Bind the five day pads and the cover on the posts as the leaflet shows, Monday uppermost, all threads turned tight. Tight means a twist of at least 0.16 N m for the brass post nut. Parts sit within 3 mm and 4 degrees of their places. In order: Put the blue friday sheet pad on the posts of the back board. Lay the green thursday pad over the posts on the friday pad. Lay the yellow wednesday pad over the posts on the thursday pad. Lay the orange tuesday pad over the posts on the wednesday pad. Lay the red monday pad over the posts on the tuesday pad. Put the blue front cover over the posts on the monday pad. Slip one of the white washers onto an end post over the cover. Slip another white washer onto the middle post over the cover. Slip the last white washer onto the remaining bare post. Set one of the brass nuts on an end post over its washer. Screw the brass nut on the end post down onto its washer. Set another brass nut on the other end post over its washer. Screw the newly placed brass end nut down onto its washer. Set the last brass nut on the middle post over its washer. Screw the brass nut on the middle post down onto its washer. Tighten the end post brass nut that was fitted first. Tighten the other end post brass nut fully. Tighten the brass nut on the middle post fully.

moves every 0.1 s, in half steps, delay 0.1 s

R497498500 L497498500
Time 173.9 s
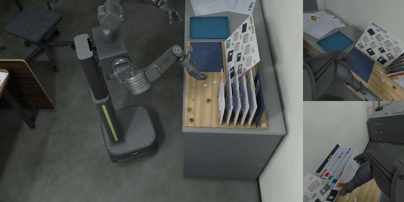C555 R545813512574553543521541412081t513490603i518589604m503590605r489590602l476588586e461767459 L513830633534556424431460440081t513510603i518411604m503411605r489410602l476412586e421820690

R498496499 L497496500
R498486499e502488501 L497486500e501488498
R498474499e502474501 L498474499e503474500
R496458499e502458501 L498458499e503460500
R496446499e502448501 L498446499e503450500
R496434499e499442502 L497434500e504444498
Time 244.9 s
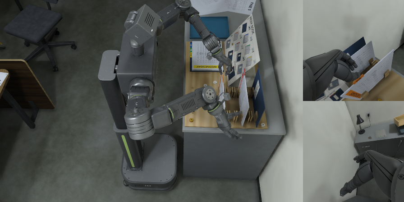C555 R568769398584553514489541410081t513490603i518589604m503590605r489590602l476588586e470723378 L576833516494596474403501523013t513474605i518448605m503448606r490448602l477445591e522780600

L496538472503478500500
hold
hold
hold
hold
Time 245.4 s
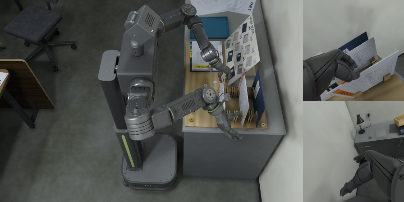C555 R568769398584553514489541410081t513490603i518589604m503590605r489590602l476588586e470723378 L576841510498597475400500508013t513474605i518448605m503448606r490448602l477445591e527785594

hold
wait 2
L498500503
hold
hold
L498500503
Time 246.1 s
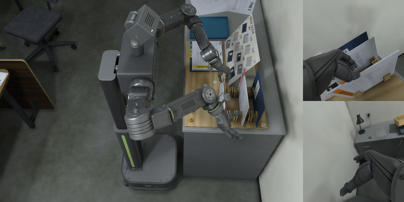C555 R568769398584553514489541410081t513490603i518589604m503590605r489590602l476588586e470723378 L576841510498597475400500508013t513474605i518448605m503448606r490448602l477445591e527785594

L499500502
hold
hold
L496520495
L497540490
L497560485
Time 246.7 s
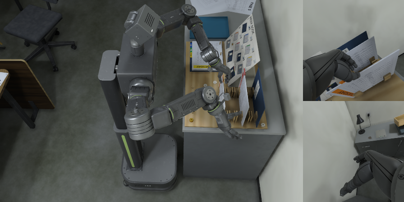C555 R568769398584553514489541410081t513490603i518589604m503590605r489590602l476588586e470723378 L576842510498597475400500508013t513474605i518448605m503448606r490448602l477445591e527786594

L498568483
L496566482
L497560485
L497540490
hold
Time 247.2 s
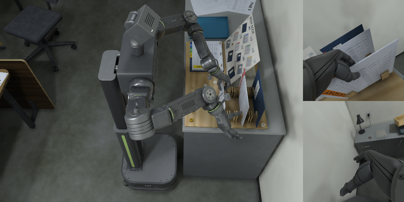C555 R568769398584553514489541410081t513490603i518589604m503590605r489590602l476588586e470723378 L576856507498597475400500508013t513474605i518448605m503448606r490448602l477445591e528794589

L497506500500500500500
hold
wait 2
Lt499495500i500505500m500506500r500505500l500505500
hold
Lt500494500i500505500m500506500r500505500l500505500
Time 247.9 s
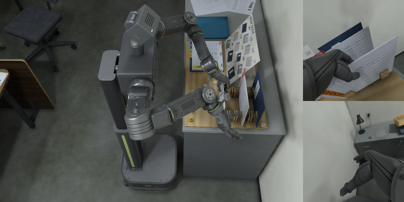C555 R568769398584553514489541410081t513490603i518589604m503590605r489590602l476588586e470723378 L576857506498597475400500508012t513473605i518449605m503449606r490449602l477447591e528795588

Lt500495500i500505500m500506500r500505500l500505500
Lt500495500i500505500m500505500r500505500l500505500
Lt500498499m500502499r500506500l500506500
Lt502484493i499506497m500504497r500502499l500505500
Lt504471485i499512493m501507495r501504498
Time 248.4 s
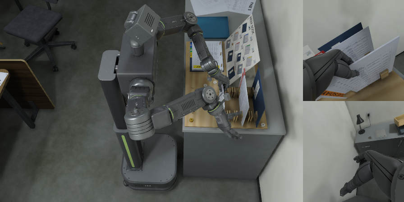C555 R568769398584553514489541410081t513490603i518589604m503590605r489590602l476588586e470723378 L576857506498597475400500508001t512469606i518455606m503455606r489456603l476455592e528795588

Lt506463478i499516491m501509495r501506497l501502499
L497498500t505465479m501509495r501505498l502503499
L497484500e506486499
L497460500r501506497
L499426502
